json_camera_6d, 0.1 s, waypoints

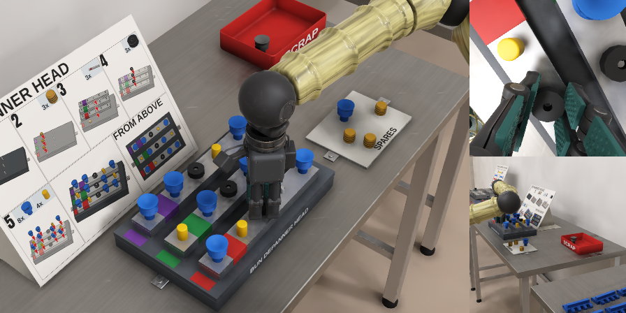R 48 78 1254, 0 71 70, -9 -70 71, 27. Base. Camera 1871, 0 -71 -70
{"arm": {"position": [0.048, 0.078, 1.254], "rotation": [-0.996, 0.063, -0.066, -0.092, -0.699, 0.709], "gripper": 0.027}, "base": [0.000, 0.000, 0.000]}

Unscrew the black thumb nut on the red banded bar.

{"arm": {"position": [0.048, 0.079, 1.254], "rotation": [-0.997, 0.057, -0.059, -0.082, -0.700, 0.710], "gripper": 0.038}, "base": [0.000, 0.000, 0.000]}
